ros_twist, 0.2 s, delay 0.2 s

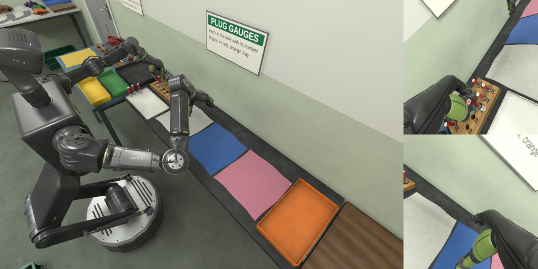R 555 -213 178, 0 0 -100, 100 0 0, 96, tips 15 -12 123, 21 106 124, 4 106 125, -13 107 122, -28 104 102. L 558 167 167, -1 0 -100, -89 46 1, 4, tips 16 -36 124, 24 -52 125, 6 -57 126, -10 -43 56, -22 -42 51. Base. Camera 123 -766 794, 41 51 -75, 77 -64 -1

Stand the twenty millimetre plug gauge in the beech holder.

right_twist: {linear: {x: 0.000, y: 0.000, z: 0.000}, angular: {x: 0.00, y: 0.00, z: 0.00}}
right_gripper: {position: 0.096}
right_thumb: {thumb_x: 0.000, thumb_y: 0.000, thumb_z: 0.000}
right_index: {index_x: 0.000, index_y: 0.000, index_z: 0.000}
right_middle: {middle_x: 0.000, middle_y: 0.000, middle_z: 0.000}
right_ring: {ring_x: 0.000, ring_y: 0.000, ring_z: 0.000}
right_little: {little_x: 0.000, little_y: 0.000, little_z: 0.000}
left_twist: {linear: {x: 0.088, y: 0.039, z: -0.092}, angular: {x: 0.00, y: 0.00, z: 0.00}}
left_gripper: {position: 0.000}
left_thumb: {thumb_x: 0.000, thumb_y: 0.000, thumb_z: 0.000}
left_index: {index_x: 0.000, index_y: 0.000, index_z: 0.000}
left_middle: {middle_x: 0.000, middle_y: 0.000, middle_z: 0.000}
left_ring: {ring_x: 0.000, ring_y: 0.000, ring_z: 0.000}
left_little: {little_x: 0.000, little_y: 0.000, little_z: 0.000}
cmd_vel: {linear: {x: 0.000, y: 0.000}, angular: {z: 0.00}}
